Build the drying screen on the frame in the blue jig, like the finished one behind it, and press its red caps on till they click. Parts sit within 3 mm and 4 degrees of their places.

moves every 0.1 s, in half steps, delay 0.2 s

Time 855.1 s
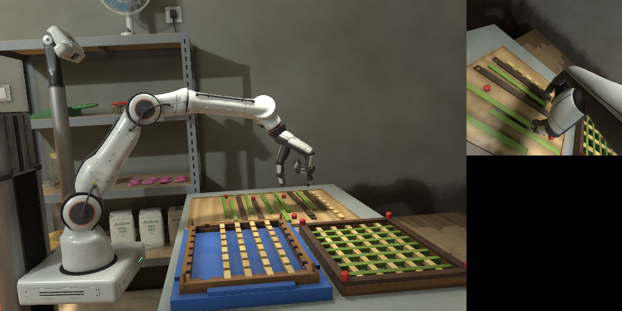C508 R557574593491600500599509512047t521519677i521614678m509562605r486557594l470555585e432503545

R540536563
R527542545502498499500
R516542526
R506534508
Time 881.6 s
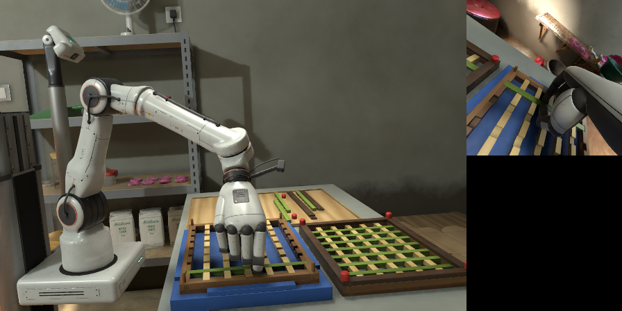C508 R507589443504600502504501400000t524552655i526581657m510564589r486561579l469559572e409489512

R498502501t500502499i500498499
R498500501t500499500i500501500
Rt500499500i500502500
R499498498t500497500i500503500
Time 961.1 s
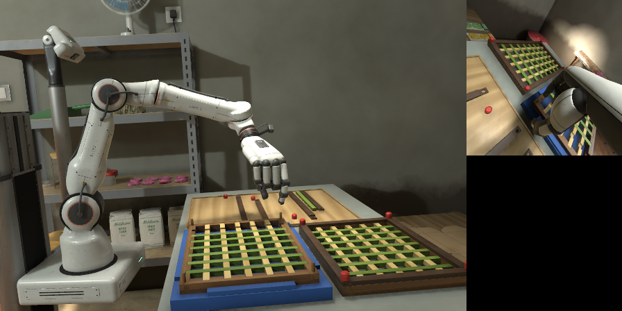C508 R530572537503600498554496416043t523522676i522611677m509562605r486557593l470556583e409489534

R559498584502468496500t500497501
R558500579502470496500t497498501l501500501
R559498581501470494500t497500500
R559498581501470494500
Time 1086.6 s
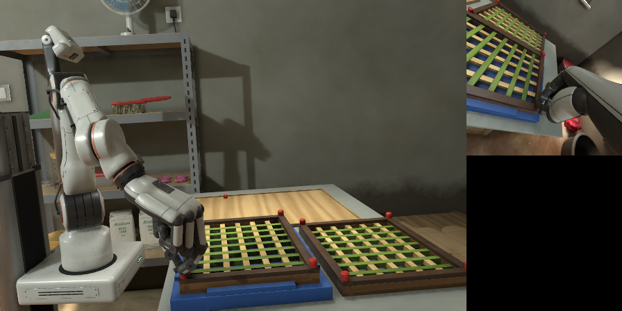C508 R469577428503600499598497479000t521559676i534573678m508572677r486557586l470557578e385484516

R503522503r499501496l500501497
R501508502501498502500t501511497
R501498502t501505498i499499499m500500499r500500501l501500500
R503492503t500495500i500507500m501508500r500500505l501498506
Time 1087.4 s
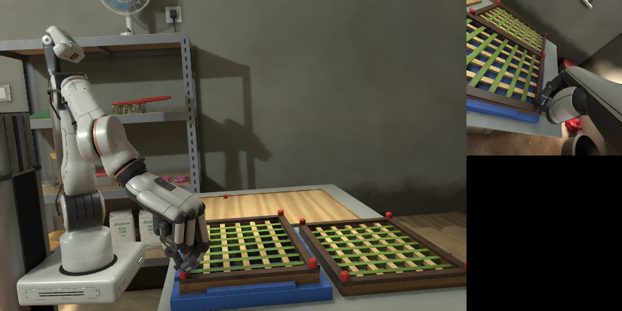C508 R469576429502600500598498480007t521553676i534581678m509582677r486557587l469556579e385484516

R500510500r500501502l500500502
R498514501
R498514501
R500510500
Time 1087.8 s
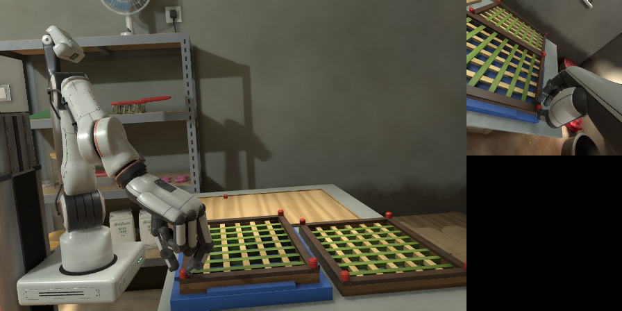C508 R469577428502600500598498480017t521547677i533586678m509586678r486557594l470555584e385484515

R500506500
hold
hold
Rt500503500i500497500m500497500
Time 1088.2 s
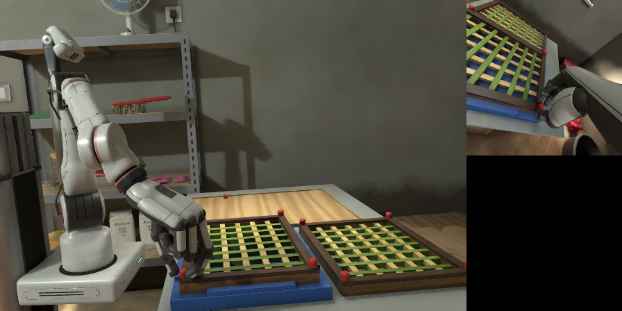C508 R469579428502600500598498480017t522547677i533586678m509586678r486557594l470556585e385484515

Rt500505500i500494500m500495500
hold
Rt500499500i500494500m500495500
Ri500499499m500495500
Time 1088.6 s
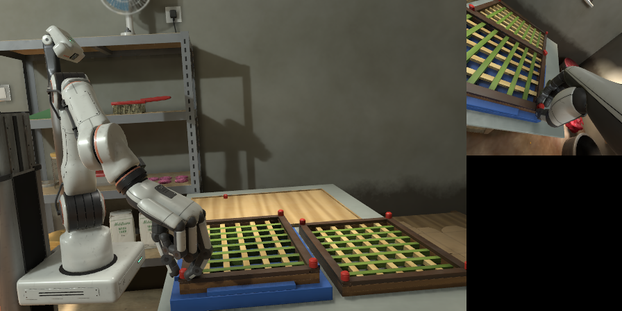C508 R469579428502600500598498480011t521549677i534582679m509581678r486557594l470556585e385484515

Rt500499499m500498500
Rt500508499i499496499m500499499r500500499l500500499
Rt501513497i499494499m499498498r500500496l501500496
R498498501
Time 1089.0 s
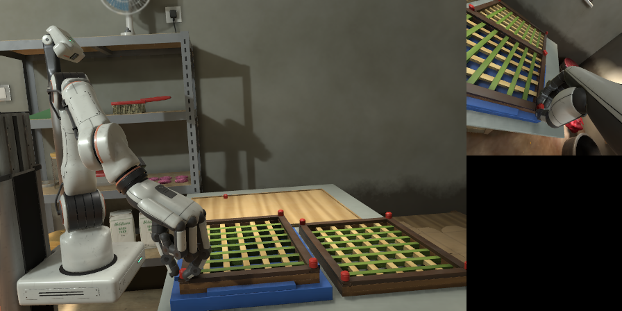C508 R470579428502600500598498480011t521548677i534581678m509579678r486557594l470556585e385484515

R498496501i499494498m499496498r499500496l501501496
R500492500r499500496l501501496
Ri499493498r500500496
Rt501511497r500501496l501501497
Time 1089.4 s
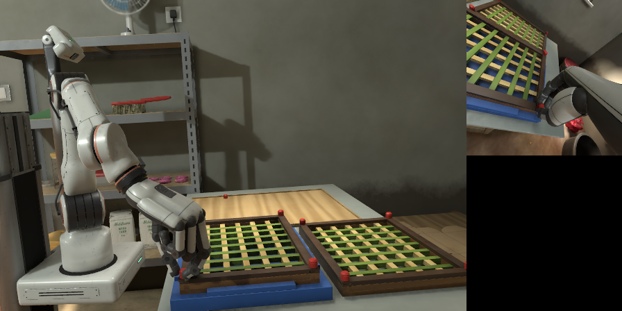C508 R469579428502600500598498480008t521550677i534580679m508579677r486557588l470557579e385484515

Rt501512496i498492497m500496498r500501496l500501497
Rt501514496i498492497r500501496l500501497
Rt501510497i498494498m500497499
R498498501t500503500i500498500m500499500r500500501l501500501
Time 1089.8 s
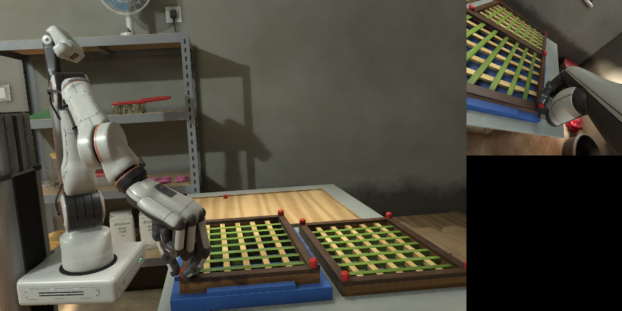C508 R469579428502600500598498480007t521551677i534580679m508578677r486558584l470558576e385484515

Rt500499500i500501500m500501500r500500503
Rt500499500i500501500m500502500
Rt500498500i500502500m500502500r500500501
R501496502t500498500i500502500m500503500
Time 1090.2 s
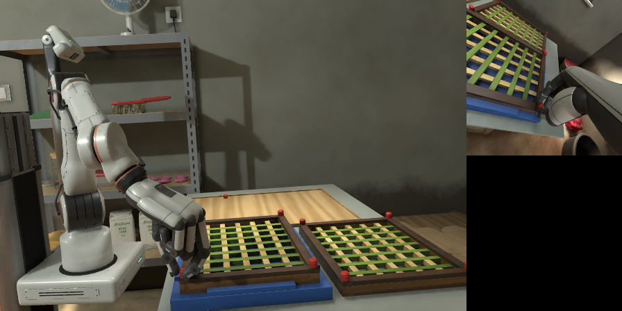C508 R469579428502600500598498480011t521549677i535582679m508580678r486558585l470558577e385484515

R500494503t500495500i500507500m500506500r500499501l500499502
R499486506t500494499i499508499m500508500r499500503l500498504
R503476513t500496499i499506499r499501505l501497504
R508476538500502500500t500499500r499501505l501498504
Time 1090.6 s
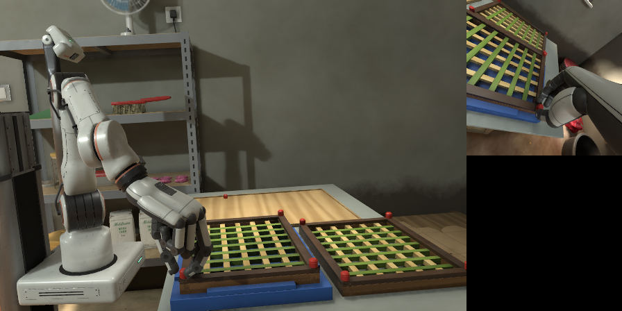C508 R469577429502600500598498480021t521545677i534587679m508586678r486557587l470557578e385484516

R511484564r500500503l500500503
R515490584500502500500r500500503l500500502
R518494594500504500500i500499500r500499502l500501502
R519496601500504500500r500499502
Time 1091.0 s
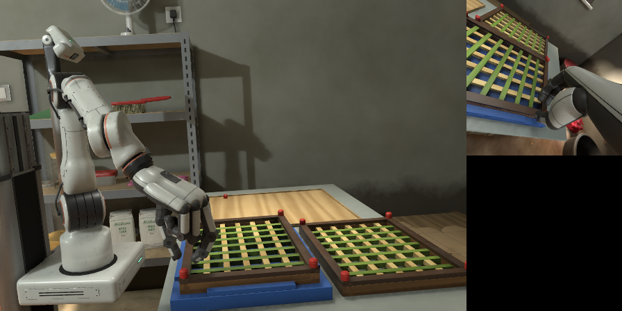C508 R472573444502600499598498478025t521543677i534590678m508589678r486558592l470555583e379483525

R522496601501504502500
R523496603501504502500
R523498600
R525500602502502499500
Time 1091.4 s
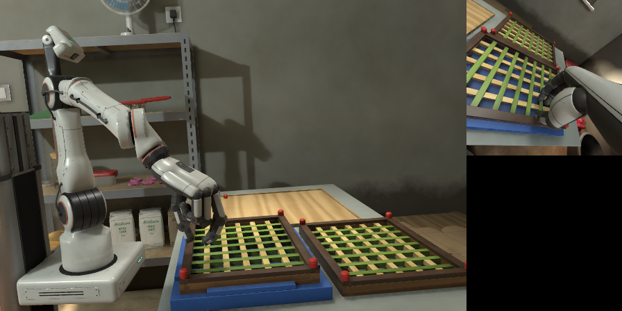C508 R477573464501600499597499475024t521543677i534589678m508589678r486557593l470556584e368484535

R525500599502504499500
R528498602
R528498602502504499500
R526500600
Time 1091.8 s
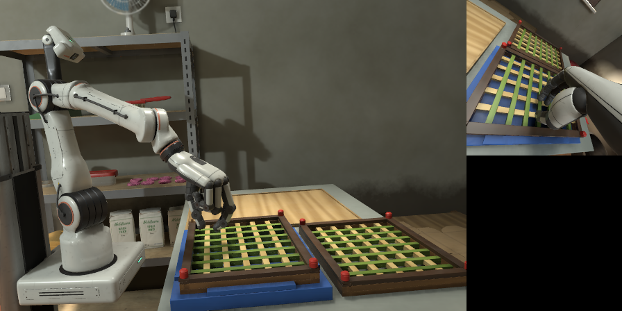C508 R482573486501600499596499473024t521543677i534589678m508589678r486557593l470556584e358486535

R525498599503502500500
R519500601503504500500
R515500602
R507500606503502497500
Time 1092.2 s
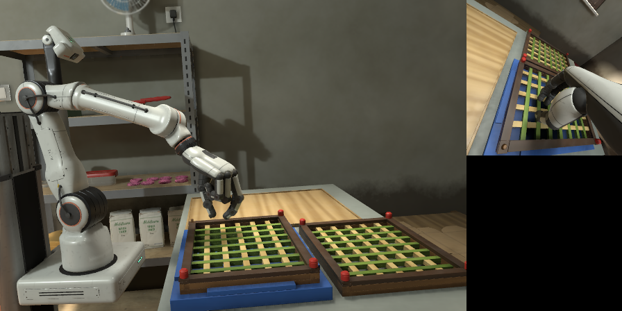C508 R488573512500600499595499470024t521543677i534589678m508589678r486557593l470556584e354487528

R501498601504502499500
R496500605503504500500
R493500604503504500500
R492500606
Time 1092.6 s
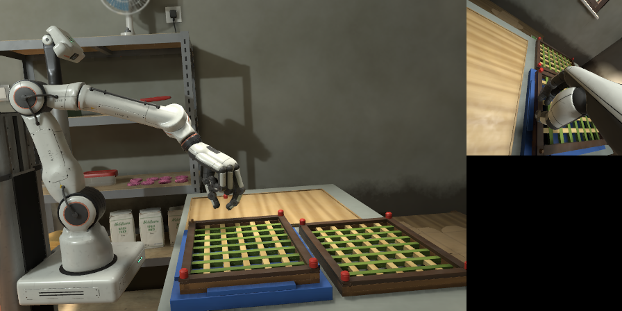C508 R488573532501600499595498468024t521543677i534589678m508589678r486557593l470556584e355487520

R490500604504502502500
R492500603504504502500
R493500602503504500500
R495500603501504502500
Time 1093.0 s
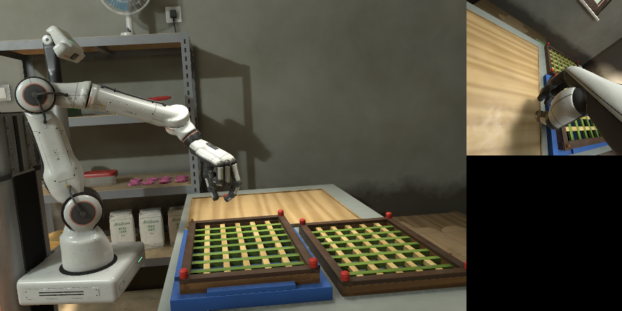C508 R486573555502600499594498465024t521543677i534589678m508589678r486557593l470556584e362485516

R496500605
R496502602503502503500
R498500603504504502500
R499500605504504502500
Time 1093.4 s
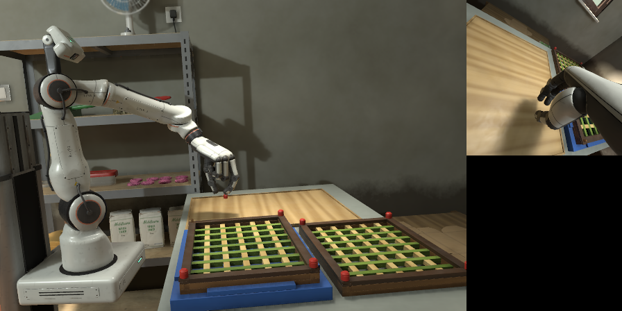C508 R484573581501600499593498462024t521543677i534589678m508589678r486557593l470556584e375483521

R500500604
R502502602504504502500
R505504603
R505506603501504502500
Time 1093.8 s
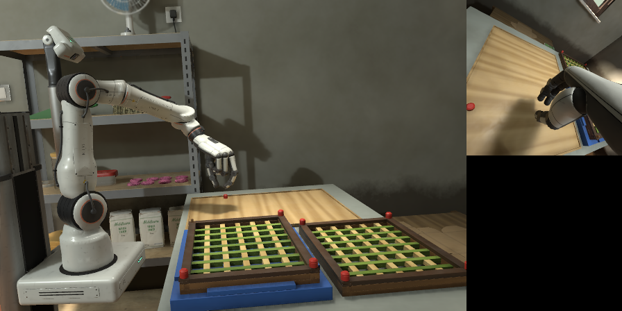C508 R484573605501600500591499459024t521543677i534589678m508589678r486557593l470556584e387484534

R503510601
R505518600503502500500
R504526593503504500500
R505536574
